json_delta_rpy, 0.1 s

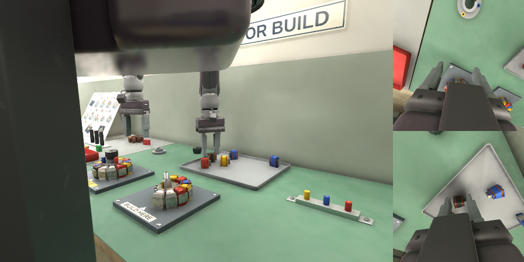R 559 -166 44, -1 0 -100, 33 -94 0, 36. L 562 106 110, 0 0 -100, -32 -95 0, 71. Base. Camera -258 -197 259, 98 10 -17, 9 -100 -2

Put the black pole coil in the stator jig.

{"right": {"grip": 0.15}}
